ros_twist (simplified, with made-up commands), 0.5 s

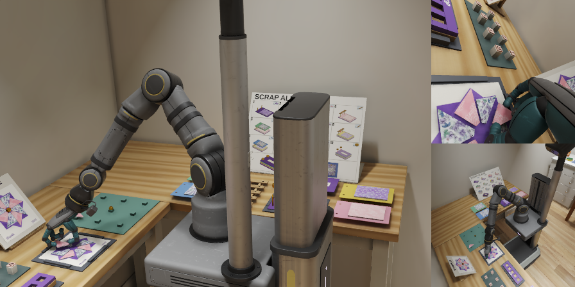R 493 96 13, 0 0 -100, 82 58 0, 19, tips 14 17 91, 14 60 92, 5 37 55. Base. Camera -411 1059 734, 38 -86 -34, -92 -39 -5

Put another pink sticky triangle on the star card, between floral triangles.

twist: {linear: {x: 0.002, y: 0.001, z: -0.012}, angular: {x: 0.02, y: 0.01, z: -0.01}}
gripper: {position: 0.004}
thumb: {thumb_x: 0.000, thumb_y: 0.000, thumb_z: 0.000}
index: {index_x: 0.000, index_y: 0.000, index_z: 0.000}
middle: {middle_x: 0.000, middle_y: 0.000, middle_z: 0.000}
cmd_vel: {linear: {x: 0.000, y: 0.000}, angular: {z: 0.000}}
